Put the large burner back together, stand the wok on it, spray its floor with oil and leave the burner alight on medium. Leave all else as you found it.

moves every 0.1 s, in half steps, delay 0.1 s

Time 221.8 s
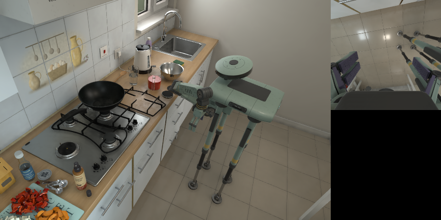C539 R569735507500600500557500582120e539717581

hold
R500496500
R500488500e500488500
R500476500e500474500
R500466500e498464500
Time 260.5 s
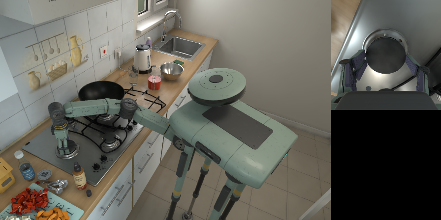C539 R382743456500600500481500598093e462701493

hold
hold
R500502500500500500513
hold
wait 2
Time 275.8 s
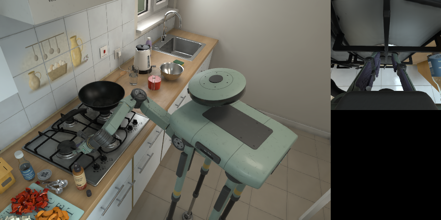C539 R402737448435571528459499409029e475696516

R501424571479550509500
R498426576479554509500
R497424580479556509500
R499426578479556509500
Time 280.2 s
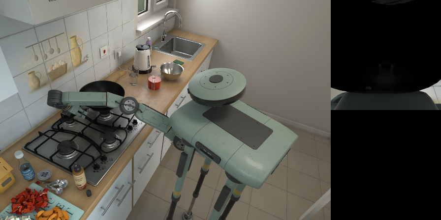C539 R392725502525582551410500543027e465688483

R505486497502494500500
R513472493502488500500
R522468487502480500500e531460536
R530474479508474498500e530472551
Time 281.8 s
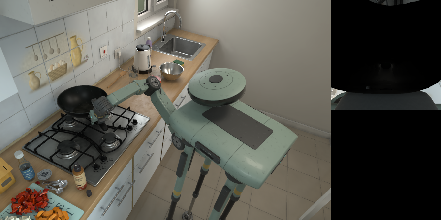C539 R422717480465584541423499436027e496682530

R543496480509456504500
R538494477510454506500
R530494477506454507500
R522494479506454507500
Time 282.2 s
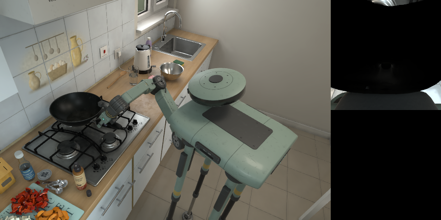C539 R430718476453584526451500413027e503688538

R516496480506454509500e515540530
R511498475505456511500e510542526
R506502462503460514500
R501504451503464514500
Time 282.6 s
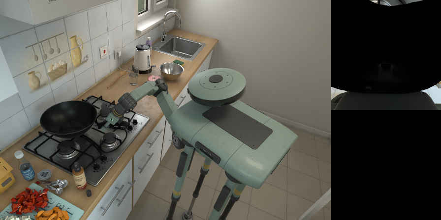C539 R433719471446584507487500401027e504697543

R496502454503472514500
R496502462503480512500
R498498480501490512500
hold
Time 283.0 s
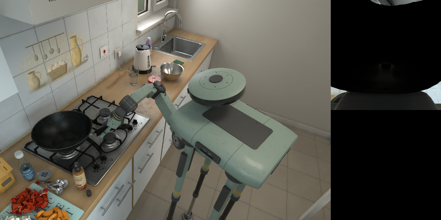C539 R433720462445583497507501400027e501699542

hold
hold
R500494500497500513500
hold
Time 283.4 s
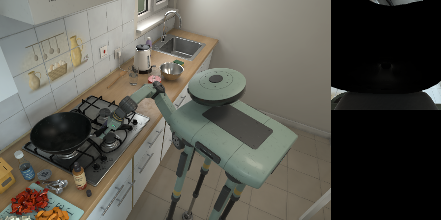C539 R433721461444583497508501400027e500699542

R502498502497498513500
R502508502
R500514500
R500512500
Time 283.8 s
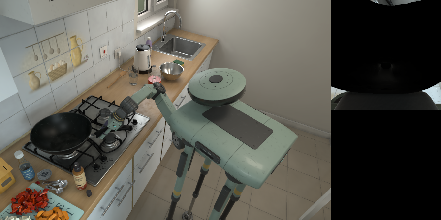C539 R433723462443582495509500400027e501702544

R502506500
hold
hold
hold
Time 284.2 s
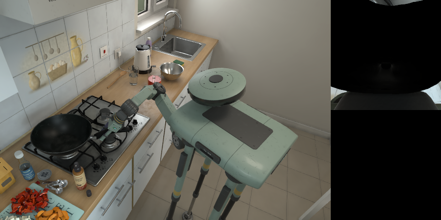C539 R433725462442581495509500400027e502703544

R500500500500500498525
hold
hold
hold
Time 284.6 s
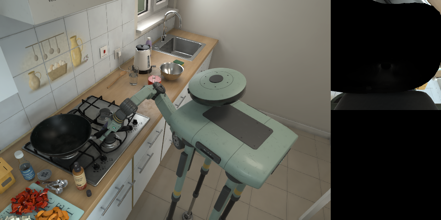C539 R433724461444583495509500400032e501702543

hold
hold
hold
hold
R506478501502500498500
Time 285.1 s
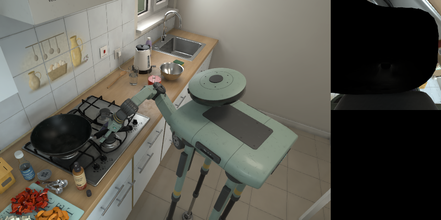C539 R433725462443582495509500400052e501703544

R515450501501500494500
R520424498500500490500e494460481
R521412491503496487503e488452472
R509428475512474487500e471460463
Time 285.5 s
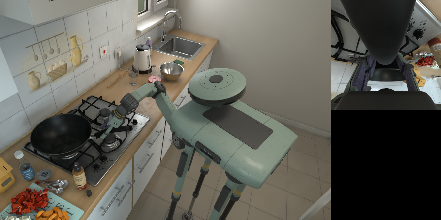C539 R436712461447585495509500400052e500694540

R493454459519448485500
R480478445524432487500
R472492439526426488500
R469496435526424488500e432496431
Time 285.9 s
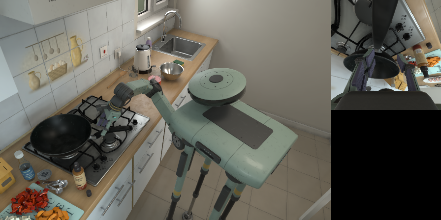C539 R435704454458590490541509409055e492691533

R469496433528422488500e431496421
R469496433526424488500e439492417
R471496433526424488500e443490410
R469496427522430489500
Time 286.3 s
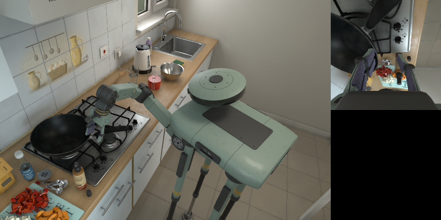C539 R427703438476596489588517456055e475689511

R468498419516436490500
R466498409510442490500
R468500411506454490500
R474500428503466493500
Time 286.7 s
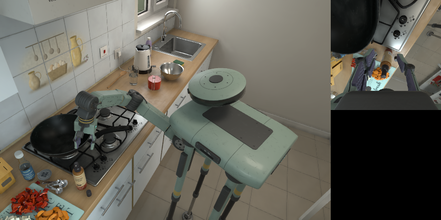C539 R420702419490599492599511502055e466687488

R482500449502476498500
R490500474500486500500
hold
hold
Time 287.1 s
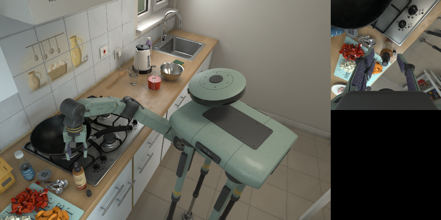C539 R417702410494599492598508518055e465687479

hold
R500506490503504497500
R502514479509506494500
R502518471510508492500
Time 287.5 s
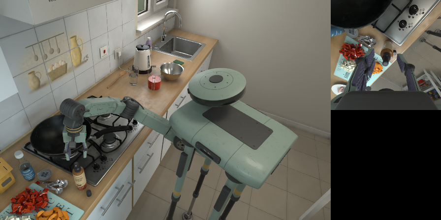C539 R417703410494600493598507516055e465687478

R502520471510508492500e502490454
R503520477507504494500e503490469
R502518483
R500512492
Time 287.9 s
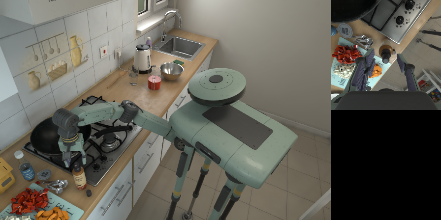C539 R417707403500600500599500512055e464686469

hold
hold
R502500500500500500460
R500500500500502500460
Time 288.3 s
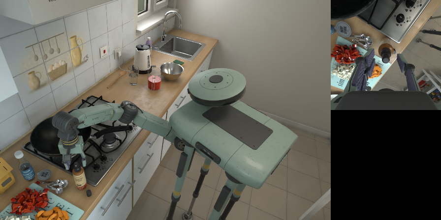C539 R417708402500600500599500512055e464686469

R500500500500500500460
R500500500500500500460
hold
hold
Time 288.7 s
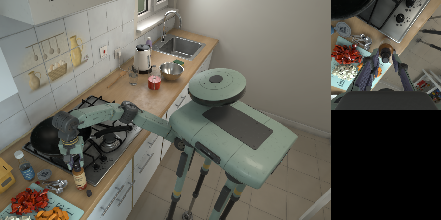C539 R417708402500600500599500512023e464686469

hold
hold
hold
hold
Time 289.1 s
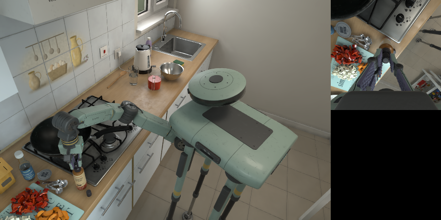C539 R417708402500600500599500511017e464686469

hold
hold
R497494497500516500500
R495490495500538500500
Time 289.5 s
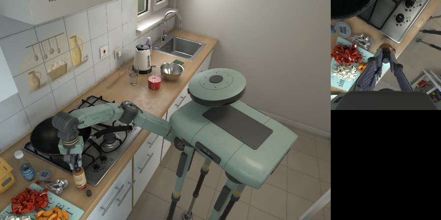C539 R417708402500600500600500507017e464686468

R491490496500560500500
R484492500500576500500
R480492502498590498500
R480494504498596498500
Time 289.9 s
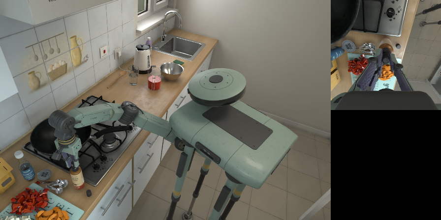C539 R414707402501600500592499462017e465685466

R479496509497600497500
R479498515497602495500
R478498519494600493500
R479498523494600489500
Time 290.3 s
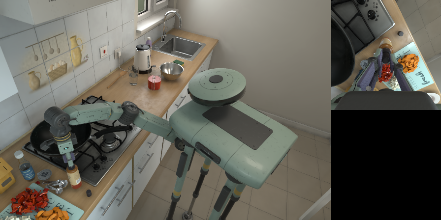C539 R409706405503600495532494405017e466684465

R478498529493600485500
R476500532492598481500
R477502534491596477500
R478506538490598474500
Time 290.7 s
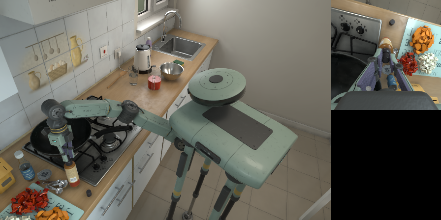C539 R404706411510598484459489409017e465685468

R482508537492590473500
R485508532492574475500
R489510523495556479500
R493510516497540484500
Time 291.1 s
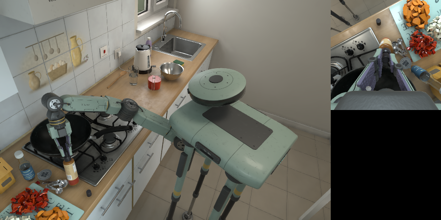C539 R401708418515595471415497447016e464687475

R498506509500520492500
R500502502500506498500
hold
R500500500500500500500
